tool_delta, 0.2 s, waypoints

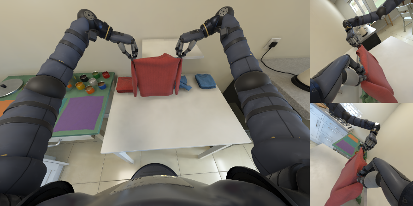R 138 293 538, -26 97 0, -97 -26 2, 0, tips 15 41 125, 22 53 127, 2 49 125, -12 47 122, -27 49 110. L -114 293 522, 26 96 4, -95 27 -15, 0, tips 16 -38 125, 21 -51 126, 6 -49 126, -12 -47 122, -28 -49 110. Base. Camera 662, 0 80 60, 100 0 0

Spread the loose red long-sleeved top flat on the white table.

R488500500500500500500t505538479i497474488m502490494r500501500l500500500 L489499500500500500500t504461478i497524488m498512493r500500500l500500500 B500500500
